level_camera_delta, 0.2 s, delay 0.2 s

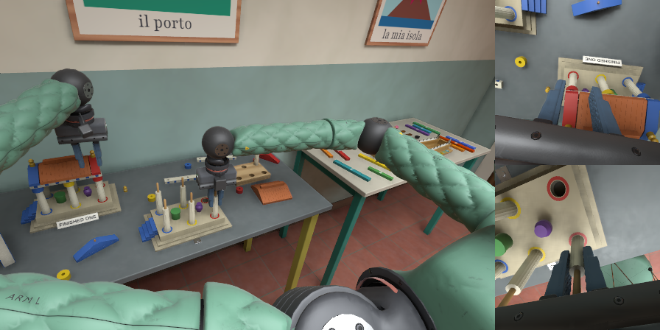R -48 558 662, -1 100 0, 92 1 38, 16. L -399 440 653, 0 100 0, -92 0 -38, 32. Camera 651, 5 53 85, 100 -9 0

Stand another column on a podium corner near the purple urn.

R500500501500500500523 L500500500
